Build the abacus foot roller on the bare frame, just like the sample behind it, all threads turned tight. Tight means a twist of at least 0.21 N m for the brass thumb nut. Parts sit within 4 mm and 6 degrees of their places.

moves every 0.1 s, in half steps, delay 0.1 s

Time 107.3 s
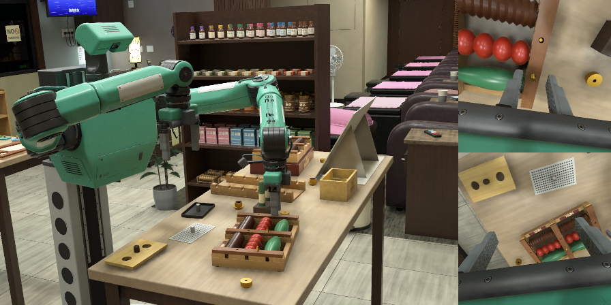C514 R464586601500600500559500581110e392545545 L528635621500600501522499598034e527558711

L526472582498464499500e512478577
L528490590498462499500e511486581
L527512585500464500500e509500575
L522534576500464500500e508514566
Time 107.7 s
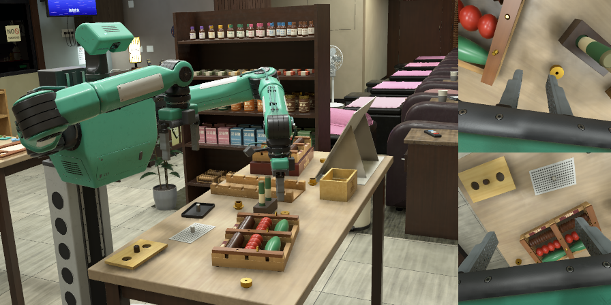C514 R464586602500600500559500581110e392545545 L534633639500600500496500600034e530554729

L515546552500468500500e506520540
L508550527500476500500e504524514
L500534509500486500500
L498512504500494500500
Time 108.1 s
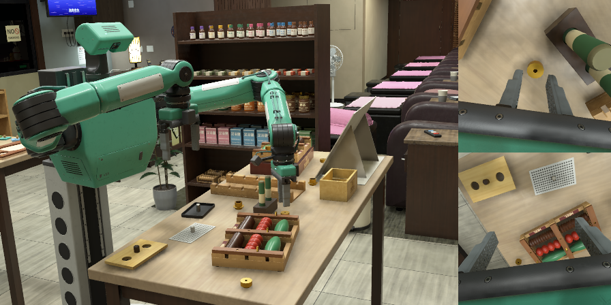C514 R464586602500600500559500581110e392545545 L536642646500600500477500597034e531558734

L497498501
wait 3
L498498499
hold
L498498499
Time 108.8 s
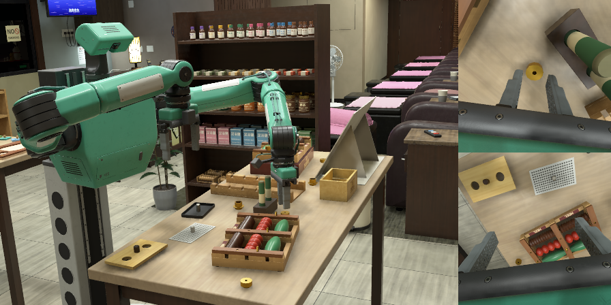C514 R464586602500600500559500581110e392545546 L536642646500600500477500597034e531558734

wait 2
L499506502500500500510
L501518503500502500500
L501526503
L501528503500502500500
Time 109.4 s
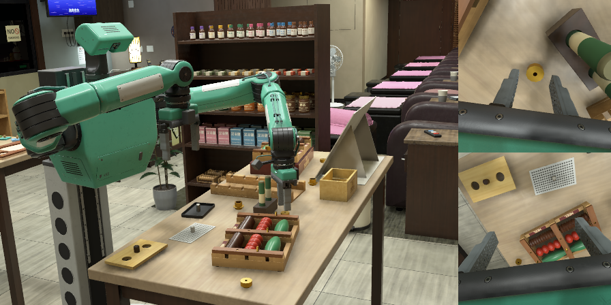C514 R464586602500600500559500581110e392545546 L537645646500600500478500597044e531560734

L499526502
L497520501
L497510501
L499502502
